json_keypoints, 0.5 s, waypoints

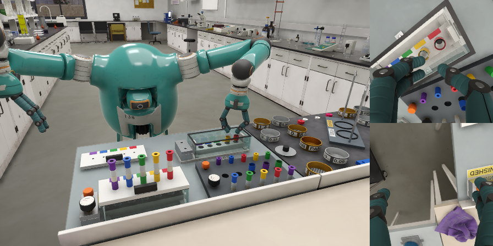R 553 -316 237, 1 0 -100, 0 100 0, 126, tips 0 -75 146, 12 74 147, -12 74 147. L 379 362 104, -4 -4 -100, 48 87 -6, 19, tips 0 18 146, 12 -17 147, -12 -17 146. Camera 1217 45 527, -90 14 -41, 15 99 1
{"right": {"points": [552.0, -316.1, 357.2, 552.9, -388.8, 237.0, 552.7, -242.7, 237.4], "thumb": [0.0, -74.9, 145.6], "index": [11.5, 73.6, 146.7], "middle": [-11.5, 73.6, 146.7]}, "left": {"points": [384.2, 367.3, 223.5, 388.8, 379.1, 102.6, 370.0, 345.2, 104.8], "thumb": [0.0, 18.4, 145.6], "index": [11.5, -17.4, 146.9], "middle": [-11.5, -17.4, 146.3]}}

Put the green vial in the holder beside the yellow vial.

{"right": {"points": [552.3, -316.0, 357.0, 553.2, -388.8, 236.8, 553.1, -242.7, 237.2]}, "left": {"points": [547.9, 478.4, 212.0, 559.5, 485.2, 91.2, 527.3, 462.6, 93.2], "thumb": [0.0, 17.8, 145.5], "index": [11.5, -18.4, 146.9], "middle": [-11.5, -17.2, 146.2]}}
